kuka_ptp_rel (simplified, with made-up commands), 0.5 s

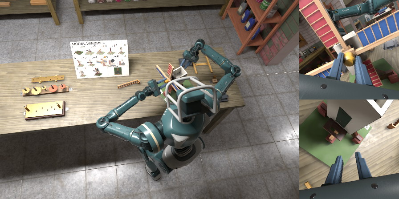R joints 87 79 -73 103 -64 93 -116, 402 -340 207, 0 44 -90, 59 72 35, 28. L joints 66 33 -81 121 117 -8 92, 343 -122 246, -1 -100 2, -75 -1 -67, 25. Torso joints 345. Base. Camera -197 485 1472, 35 -31 -88, -56 -83 7

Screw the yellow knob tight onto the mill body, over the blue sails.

R: PTP_REL {A1 -0.12, A2 0.04, A3 -0.08, A4 0.06, A5 -0.06, A6 -0.17, A7 -0.07}
L: PTP_REL {A1 -9.58, A2 -2.03, A3 10.22, A4 -0.20, A5 -15.03, A6 -8.76, A7 -47.75}
L: GRIP(19.6)
SET_torso({t1 1.2})
